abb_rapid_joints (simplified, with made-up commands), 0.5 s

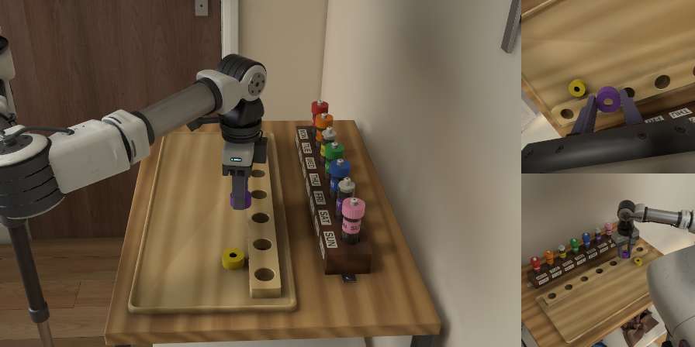R joints 50 97 -82 110 -81 95 -127, 697 48 103, 0 0 -100, -15 99 0, 37. Torso joints 600. Base. Camera 939 -804 696, -20 83 -53, 97 25 2
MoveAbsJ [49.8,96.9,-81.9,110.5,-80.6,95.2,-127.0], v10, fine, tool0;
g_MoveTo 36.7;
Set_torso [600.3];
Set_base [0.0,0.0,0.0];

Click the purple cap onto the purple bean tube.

MoveAbsJ [33.7,100.7,-82.3,83.2,-80.4,98.6,-137.6], v300, fine, tool0;
g_MoveTo 26.7;
